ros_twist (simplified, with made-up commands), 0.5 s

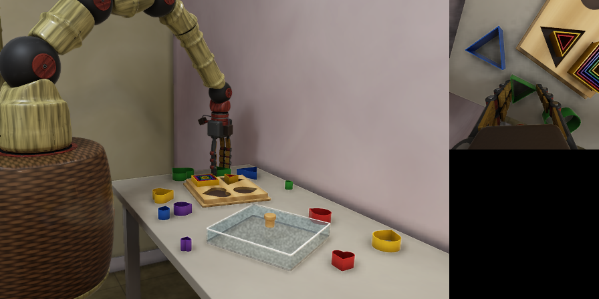R 680 245 35, 0 0 -100, -90 -44 0, 58. Base. Camera -90 -1054 446, 51 83 -22, 86 -52 2

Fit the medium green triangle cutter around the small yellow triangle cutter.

twist: {linear: {x: -0.005, y: -0.015, z: 0.071}, angular: {x: 0.00, y: 0.00, z: 0.04}}
gripper: {position: 0.056}
cmd_vel: {linear: {x: 0.000, y: 0.000}, angular: {z: 0.000}}
